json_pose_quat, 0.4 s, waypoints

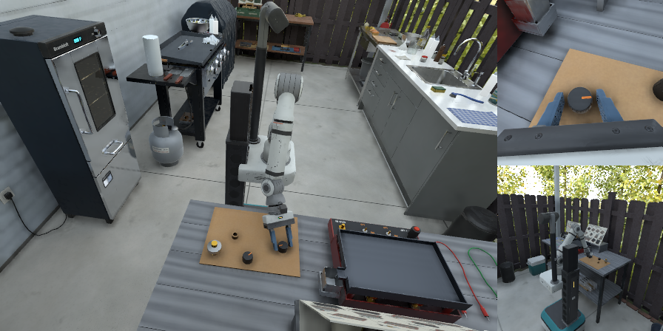R 91 -566 878, 28 -65 -71, -92 -39 0, 51. Base. Camera -45 -1158 1726, -3 78 -63, 99 9 7
{"arm": {"position": [0.091, -0.566, 0.878], "rotation": [0.210, 0.772, -0.509, 0.318], "gripper": 0.051}, "base": [0.000, 0.000, 0.000]}

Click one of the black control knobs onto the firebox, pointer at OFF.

{"arm": {"position": [0.091, -0.568, 0.876], "rotation": [0.211, 0.772, -0.509, 0.318], "gripper": 0.011}}
